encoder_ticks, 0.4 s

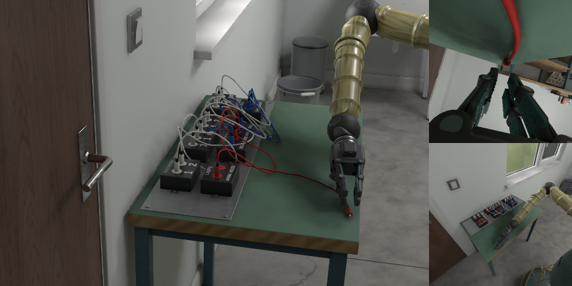R joints 98 38 60 121 34 -9 47, 591 130 50, 0 95 -31, -100 0 0, 20. Torso joints 512. Camera 845 1581 802, 5 -91 -40, -100 -6 2
3167,2479,2735,3421,2432,1946,2577,20,512

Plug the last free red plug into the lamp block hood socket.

3137,2478,2741,3411,2425,1948,2561,20,513
